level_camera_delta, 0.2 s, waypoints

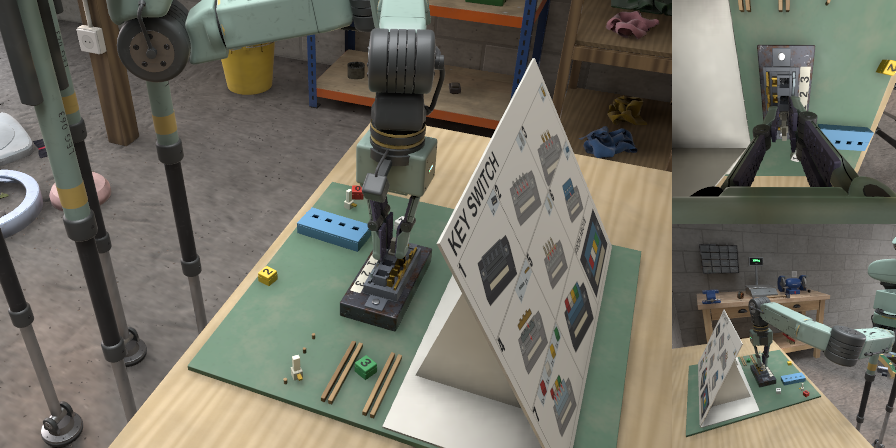R 68 559 725, 0 100 0, -92 0 39, 12. Base. Camera 642, 0 59 81, 100 1 0

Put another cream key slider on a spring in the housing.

R500500500500500500503 B500500500
